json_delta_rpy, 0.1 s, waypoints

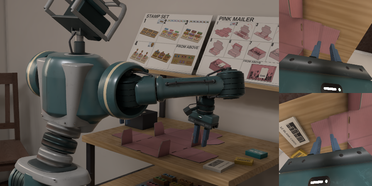R 454 -203 66, 0 13 -99, 0 99 13, 30. L 454 222 66, 1 -13 -99, 0 99 -13, 31. Base. Camera -906 -1229 567, 69 70 -18, 71 -70 2

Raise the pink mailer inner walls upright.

{"right": {"position": {"x": 13.6, "y": -36.3, "z": -43.3}, "rotation": {"roll": -1.0, "pitch": 0.1, "yaw": 0.0}}, "left": {"position": {"x": 16.6, "y": 32.5, "z": -43.8}, "rotation": {"roll": 0.8, "pitch": -0.1, "yaw": 0.0}}, "base": {"forward": 0.0, "left": 0.1, "turn_left": 0.0}}
